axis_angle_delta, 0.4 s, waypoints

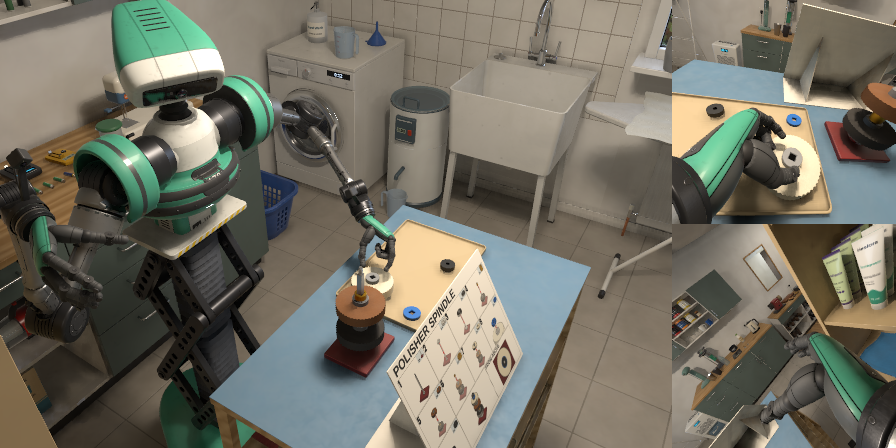R 342 -461 518, 81 49 -32, 51 -86 -3, 96, tips 15 -12 123, 21 106 124, 4 106 125, -13 107 122, -28 104 102. L 436 214 84, 20 -69 -70, -96 -27 0, 32, tips 15 -14 124, 15 -78 125, 7 -44 74, -10 -40 66, -21 -39 59. Base. Camera 1018 -836 1076, -45 68 -58, 84 55 -2

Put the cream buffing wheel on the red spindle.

right position: 0.0 0.0 0.0
left position: -0.3 0.7 -0.5; rotation: 0.00 0.01 1.00 0.5; gripper: 3.2; thumb: 0.1 0.1 0.0; index: 0.0 0.0 0.0; middle: 0.0 0.0 0.0; ring: 0.0 0.0 -0.1; little: 0.0 0.0 -0.1
base: 0.0 0.0 0.0
